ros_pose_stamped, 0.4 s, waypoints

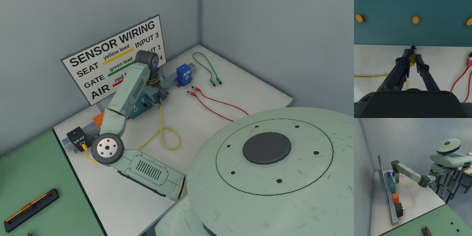R 712 -122 62, 0 0 -100, 3 -100 0, 13. Base. Camera 113 155 771, 52 -32 -79, -62 -78 -9
pose: {position: {x: 0.7118, y: -0.1218, z: 0.0616}, orientation: {x: 1.000, y: 0.015, z: 0.000, w: 0.002}}
gripper: {position: 0.0132}
base: {forward: 0.0000, left: 0.0000, turn_left: 0.000}

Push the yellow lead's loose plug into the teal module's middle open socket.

pose: {position: {x: 0.7226, y: -0.1216, z: 0.0614}, orientation: {x: 1.000, y: 0.015, z: 0.000, w: 0.002}}
gripper: {position: 0.0000}
base: {forward: -0.0001, left: 0.0000, turn_left: 0.000}
